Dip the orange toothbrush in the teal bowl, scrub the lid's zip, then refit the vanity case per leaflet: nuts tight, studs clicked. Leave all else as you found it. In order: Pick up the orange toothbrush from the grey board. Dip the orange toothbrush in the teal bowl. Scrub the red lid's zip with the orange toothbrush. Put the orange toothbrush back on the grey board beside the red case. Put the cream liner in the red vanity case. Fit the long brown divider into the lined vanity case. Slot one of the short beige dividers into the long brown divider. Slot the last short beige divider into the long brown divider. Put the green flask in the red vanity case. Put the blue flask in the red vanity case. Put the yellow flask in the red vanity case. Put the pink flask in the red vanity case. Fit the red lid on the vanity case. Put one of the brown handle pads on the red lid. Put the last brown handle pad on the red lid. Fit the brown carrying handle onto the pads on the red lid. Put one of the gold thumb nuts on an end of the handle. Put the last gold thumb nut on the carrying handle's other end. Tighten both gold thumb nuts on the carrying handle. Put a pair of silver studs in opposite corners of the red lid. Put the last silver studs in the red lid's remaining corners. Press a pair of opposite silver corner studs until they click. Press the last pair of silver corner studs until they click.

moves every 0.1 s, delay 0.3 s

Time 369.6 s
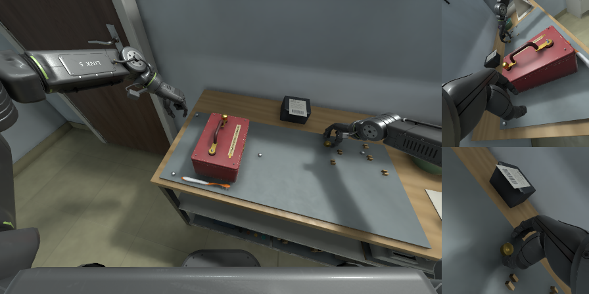C553 R614628355500600500500500600040t513513605i520565605m505566605r492534556l482533550e624554263 L463596359500600500400500491015t513480604i513441605m506464562r492466555l482467550e407534296 E500552

Rt500504500i500497500m500497500
R499499499t500506500i500495500m500495500
Rt500506500i500495500m500495500
Rt500506500i500495500m500495500
Rt500505500i500495500m500495500
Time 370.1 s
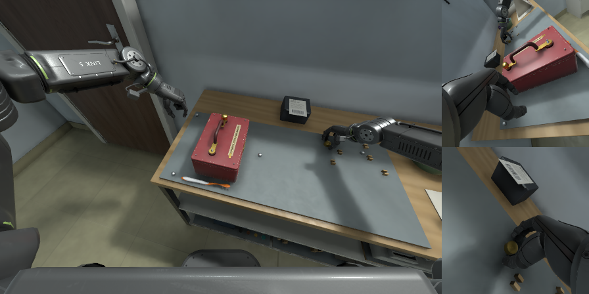C553 R614631355500600500500500600037t513514605i520564605m505564605r492534556l482533550e624556264 L463596359500600500400500491015t513480604i513441605m506464562r492466555l482467550e407534296 E500552

Rt500505500i500495500m500495500
Rt500505500i500495500m500495500
Rt500505500i500495500m500495500
Rt500500499i500495500m500499500
Rt500504499i499499500m500498499
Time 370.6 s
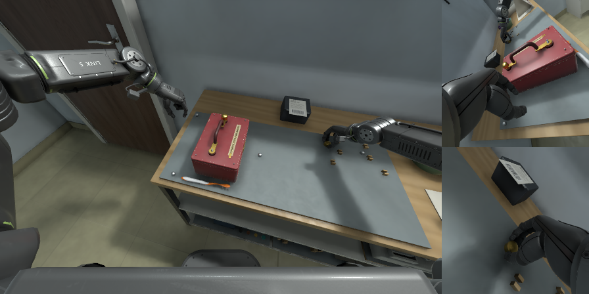C553 R614631355500600500500500600021t513522605i520556605m505556605r492534556l482533550e624556264 L463596359500600500400500491015t513480604i513441605m506464562r492466555l482467550e407534296 E500552

Rt500511497i499497499m500495498r500500499l500500499
Rt501517495i499495498m500493497r500500497l500500498
Rt501515496l501500498
Ri499494498l501500498
Rm499492497r500500498l501500498
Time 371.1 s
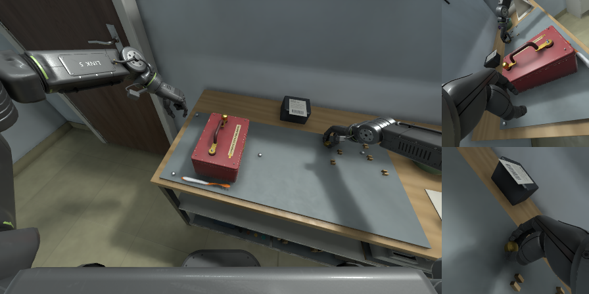C553 R614631355500600500500500600018t513524605i520554606m506555606r492534555l482533550e624556264 L463596359500600500400500491015t513480604i513441605m506464562r492466555l482467550e407534296 E500552

Rt501514496i499494498r500500498l500500498
Rr500500498l500500498
Rt501515496r500500498l500500498
Ri499493498r500500498
R499495499t501515495m500492497r500500498l500500498
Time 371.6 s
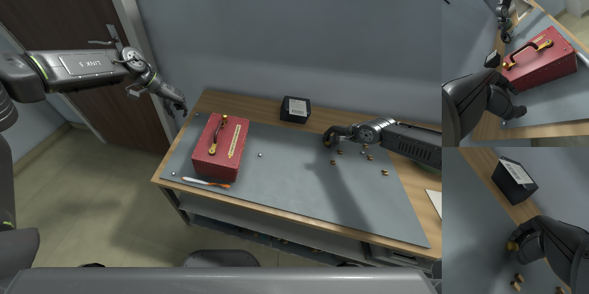C553 R614631355500600500500500600017t513525604i520553605m505555605r492533552l483533546e624556264 L463596359500600500400500491015t513480604i513441605m506464562r492466555l482467550e407534296 E500552

R499489499l500501498
R496479498500499500500
R489469496500497500500r499501499
R478461494500495500500
R465455491500492500500
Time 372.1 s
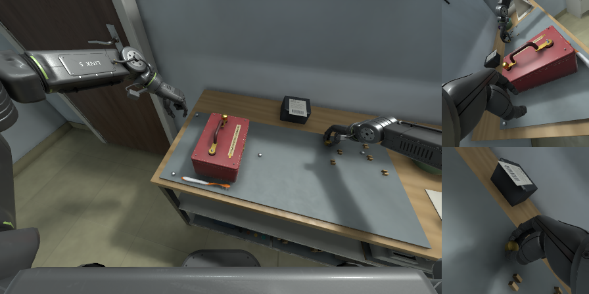C553 R614629355500600500500500600016t513525604i520553605m505555605r492533549l482533544e624555263 L463596359500600500400500491015t513480604i513441605m506464562r492466555l482467550e407534296 E500552

R455452489500489500500
R450451487500488500500
R448451486500487501500r500501499l500501500
R448451486499487501500
R447452486499486501500e497485506
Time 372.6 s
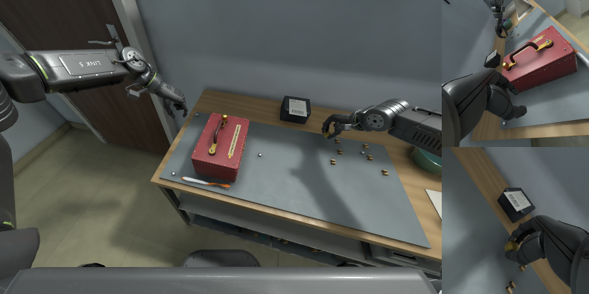C553 R602612352501600501490499600016t513525604i520553605m505555605r491534548l482534543e626552259 L463596359500600500400500491015t513480604i513441605m506464562r492466555l482467550e407534296 E500552

R446455486499486500500
R442461485500485500500
R438470484500485500500
R434479483499484500500
R432489483499483500500
